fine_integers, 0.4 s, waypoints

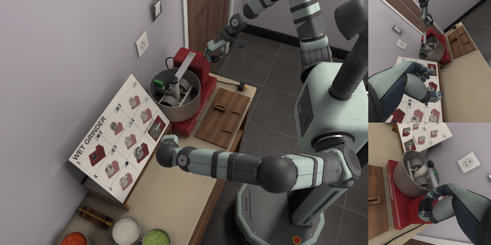R 440 -388 1061, -1 1 -100, 97 25 -1, 29, tips 13 18 104, 20 59 105, 5 61 105, -8 36 46. L 564 151 1146, 1 0 -100, -17 98 -1, 45, tips 12 -11 104, 18 -68 106, 3 -68 105, -10 -69 102. Base. Camera 450 640 2085, 8 -55 -83, -100 -9 -4
43988,-38767,106122,-19109,-24731,-88,2927,1255,1791,10448,2022,5899,10528,509,6057,10526,-831,3595,4638,56363,15130,114551,-2717,31203,-69,4494,1244,-1066,10411,1805,-6821,10550,306,-6818,10527,-1022,-6898,10226,0,0,0

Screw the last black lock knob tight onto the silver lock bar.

50236,-42132,107300,-17204,-26119,-93,1476,1366,3571,10033,1917,5054,10337,465,5168,10214,-829,3599,4630,56371,14969,114585,-2715,31201,-52,4497,1250,-1065,10412,1801,-6773,10549,384,-6827,10527,-1025,-6879,10224,1,1,2
